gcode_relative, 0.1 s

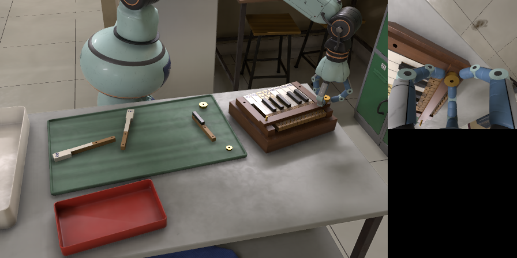R 563 -337 90, 0 0 -100, 45 -89 0, 31, tips 0 -24 133, 20 12 132, -20 11 133. Base. Camera 192 -1398 818, -2 78 -63, 100 4 1

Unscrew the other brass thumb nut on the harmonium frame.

G91 G1 X-0.5 Y-0.1 Z0.0 A0.0 B0.0 C-11.2 S30.9
